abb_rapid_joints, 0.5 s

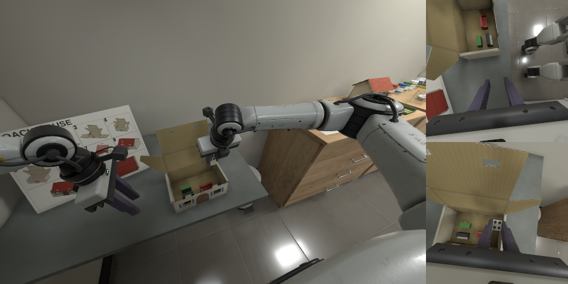R joints 89 44 -93 114 -114 79 70, 513 -166 129, 41 1 -91, 4 -100 1, 23. L joints 106 40 -112 109 -77 65 -24, 434 117 121, 1 -21 -98, -100 -5 0, 40. Torso joints 361. Base. Camera 150 -30 540, 72 -28 -64, -36 -93 0
T_ROB_R: MoveAbsJ [89.3,44.1,-92.9,113.8,-114.5,78.7,70.2], vmax, fine, tool0;
T_ROB_R: g_MoveTo 23.2;
T_ROB_L: MoveAbsJ [105.6,40.1,-111.6,108.6,-77.0,64.6,-23.9], vmax, fine, tool0;
T_ROB_L: g_MoveTo 40.1;
Set_torso [361.0];
Set_base [0.0,0.0,0.0];

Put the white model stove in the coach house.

T_ROB_R: MoveAbsJ [88.2,39.9,-92.8,111.6,-115.7,78.8,72.4], vmax, fine, tool0;
T_ROB_R: g_MoveTo 16.6;
T_ROB_L: MoveAbsJ [105.6,40.2,-111.5,108.6,-77.0,64.6,-23.9], vmax, fine, tool0;
